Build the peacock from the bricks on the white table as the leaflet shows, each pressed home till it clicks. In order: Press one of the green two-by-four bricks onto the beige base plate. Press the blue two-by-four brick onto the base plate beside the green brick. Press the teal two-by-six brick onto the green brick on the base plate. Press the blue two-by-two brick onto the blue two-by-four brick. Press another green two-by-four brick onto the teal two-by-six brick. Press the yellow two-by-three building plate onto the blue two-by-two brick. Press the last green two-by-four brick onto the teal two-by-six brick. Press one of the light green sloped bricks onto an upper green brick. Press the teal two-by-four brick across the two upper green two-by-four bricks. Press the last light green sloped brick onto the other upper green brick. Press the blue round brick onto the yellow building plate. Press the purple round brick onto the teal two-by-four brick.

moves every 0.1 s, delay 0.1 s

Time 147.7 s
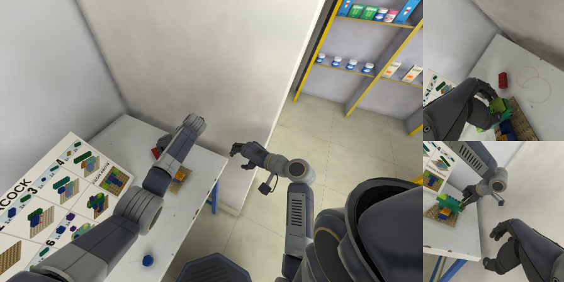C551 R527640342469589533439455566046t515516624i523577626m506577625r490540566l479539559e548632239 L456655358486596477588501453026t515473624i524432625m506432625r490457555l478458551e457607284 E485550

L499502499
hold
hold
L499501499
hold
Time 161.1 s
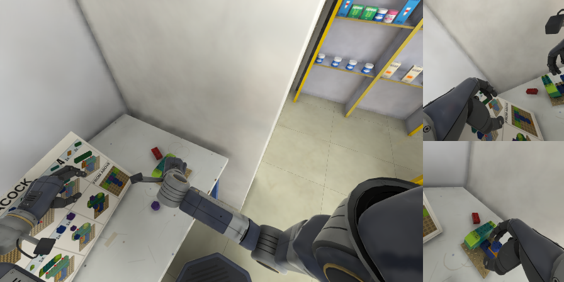C551 R458649331471595514500485599045t515517624i524577626m506577625r490541563l479540557e541632268 L399623308505581558493558419045t515483624i523423625m506423625r490460566l479461560e451633227 E485550

R488502482508475488500l500500502
R488503481508476486500r500500501
R488504482508476485500
R488505482508476485500
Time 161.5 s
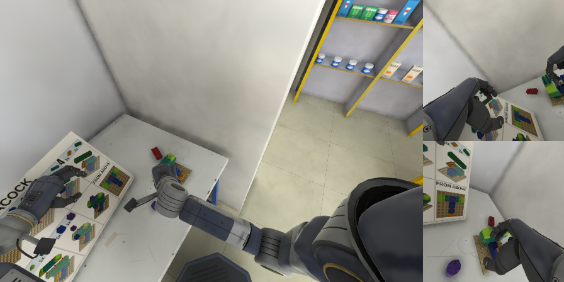C551 R453651323485597517459478589045t515517624i524577626m506577625r490540566l478540559e543632266 L399623308505581558493558419045t515483624i523423625m506423625r490460566l479461560e451633227 E485550

R489506482507477484500
R489507483506478485500
R490508485505479486500
R492509487503482487500
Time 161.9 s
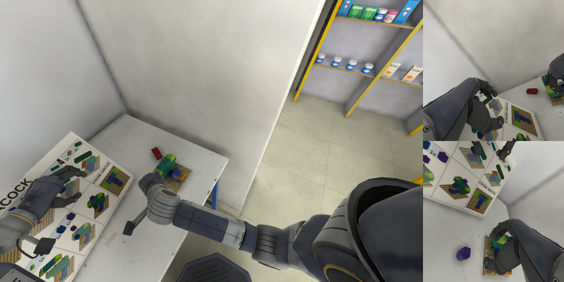C551 R448654316500597525427483566045t515517624i524577626m506577625r490540566l478540559e541632269 L399623308505581558493558419045t515483624i523423625m506423625r490460566l479461560e451633227 E485550

R493509488502484489500
R495510490502486490500
R496510492501488492500
R498510495500491494500
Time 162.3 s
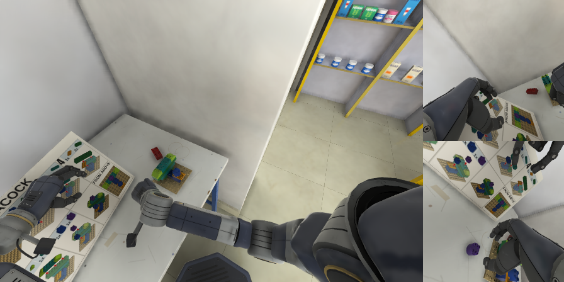C551 R445658311511595530412495547045t515517624i524577626m506577625r490540566l478540559e538631272 L399623308505581558493558419045t515483624i523423625m506423625r490460566l479461560e451633227 E485550

R499510498500494497500
R500509499500497499500
R501507499
R501504499
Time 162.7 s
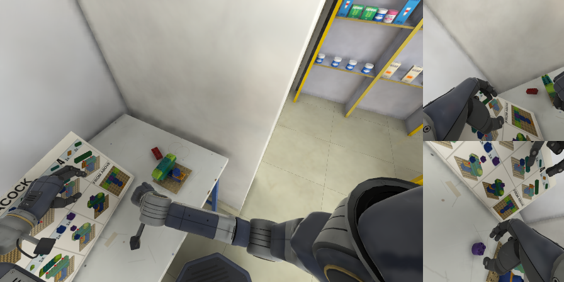C551 R445663310513594531408500539045t515517624i524577626m506577625r490540566l478540559e537631273 L399623308505581558493558419045t515483624i523423625m506423625r490460566l479461560e451633227 E485550

hold
hold
hold
R502505498
R503511496500499499500t500501500i500499500
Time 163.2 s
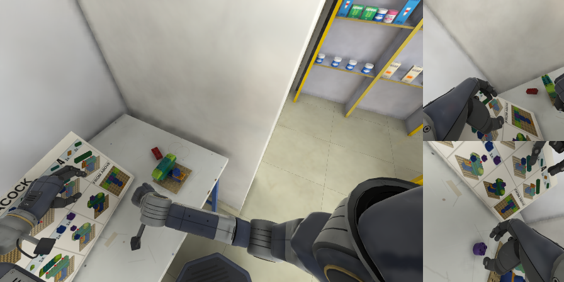C551 R444663310513594531408499540045t515517624i524577626m506577625r490540566l478540559e538631272 L399623308505581558493558419045t515483624i523423625m506423625r490460566l479461560e451633227 E485550

R503514496m500499500
R502514498500500500500t500504500i500495500m500496500
R501512499t500505500i500494500m500495500
R501508499i500494500m500495500
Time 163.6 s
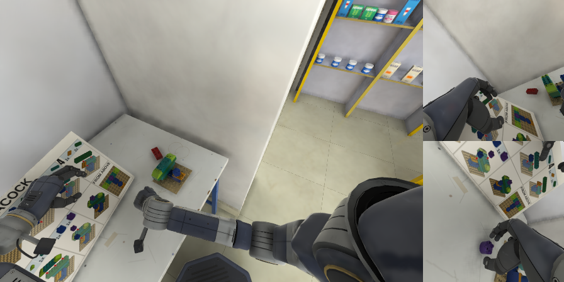C551 R445669309513594530408500539043t515518624i524575626m506576625r490540566l478540559e539631271 L399623308505581558493558419045t515483624i523423625m506423625r490460566l479461560e451633227 E485550

R501504499t500504500i500494500m500495500
R501502499t500503500i500494500m500495500
Rt500503500i500494500m500495500
Rt500504500i500494499m500495500
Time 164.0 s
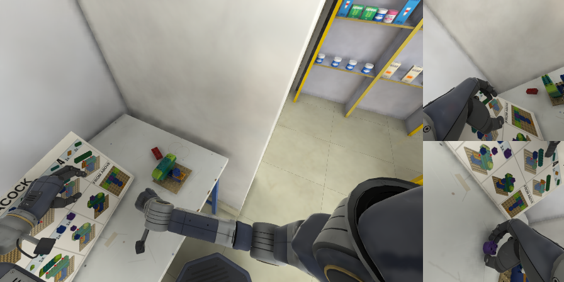C551 R445672309513594531408500539030t515523624i524567626m506569625r490540566l478540559e539631271 L399623308505581558493558419045t515483624i523423625m506423625r490460566l479461560e451633227 E485550

Rt500499500i500499499m500495500
Rm500498500
Rt501507499i499496499m500498499r500500499
Rt501515497i499492499m500497498r500500497l501500498
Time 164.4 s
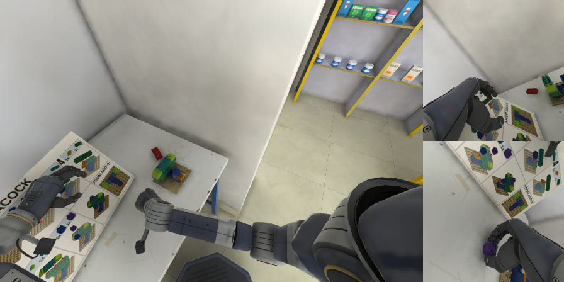C551 R445672309513594531408500539028t515522625i524565625m506565626r490540566l478540559e539631271 L399623308505581558493558419045t515483624i523423625m506423625r490460566l479461560e451633227 E485550

Rt501512498i499494499m500498499
Rt501512497i499494498m500496498r500500497l501500497
R501499500t501513497i499493498m500495498r500500497
R501491500l500500498
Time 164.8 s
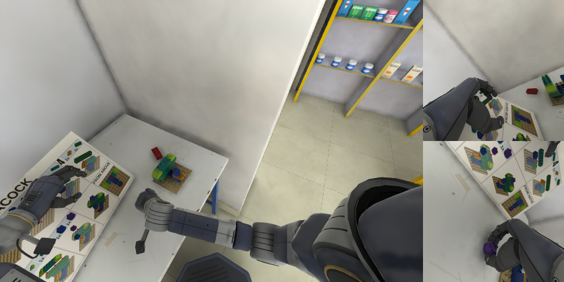C551 R445672309513594531408500539025t515524624i524564625m506566625r490540563l479540557e539631271 L399623308505581558493558419045t515483624i523423625m506423625r490460566l479461560e451633227 E485550

R501480500r500500497l500500498
R501465500i499492498l500500498
R501453501500501500500t501513497r500500497l500501498
R501444505500502500500t502515497m500494498l500501498e485492519
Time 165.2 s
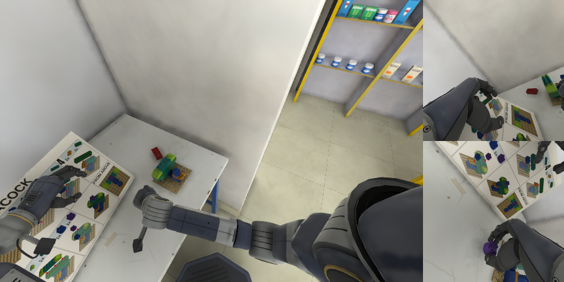C551 R445663309513594531408500539025t515525624i524564625m506566625r490540560l479540554e538631272 L399623308505581558493558419045t515483624i523423625m506423625r490460566l479461560e451633227 E485550

R502441510500502500500t502516496i498491497m500493498r500501498l500501498e482489524
R503443518500502500500t502517495l500501498
R504448528500503500500i498490497r500501499
R505460540500503500500r499501499
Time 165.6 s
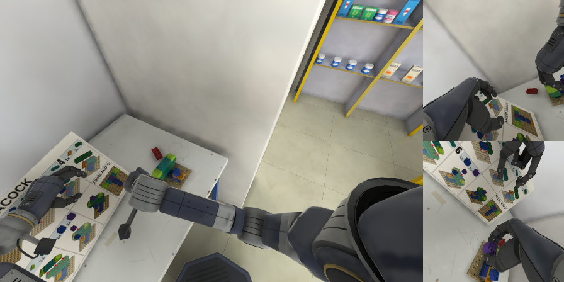C551 R446639314514594530409500542025t515525624i524564625m506566625r490541557l478541552e531627281 L399623308505581558493558419045t515483624i523423625m506423625r490460566l479461560e451633227 E485550

R506475550500503500500
R507492553500503500500
R507505548500503500500t502516496r500501499
R506519536
